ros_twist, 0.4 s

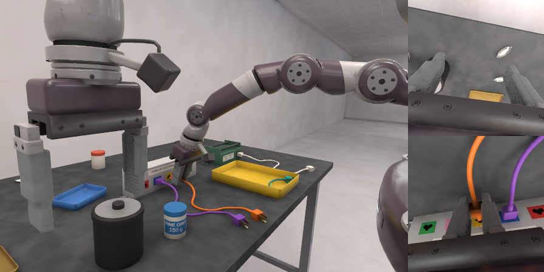R 663 -3 35, 34 1 -94, -1 100 0, 21. L 394 421 200, 0 0 -100, 0 100 0, 94. Base. Camera 148 557 321, 59 -78 -19, -79 -61 3

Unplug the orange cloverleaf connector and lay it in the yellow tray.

right_twist: {linear: {x: 0.000, y: 0.000, z: 0.001}, angular: {x: 0.00, y: 0.00, z: 0.00}}
right_gripper: {position: 0.000}
left_twist: {linear: {x: 0.001, y: 0.000, z: 0.000}, angular: {x: 0.00, y: 0.00, z: 0.00}}
left_gripper: {position: 0.094}
cmd_vel: {linear: {x: 0.001, y: 0.000}, angular: {z: 0.000}}
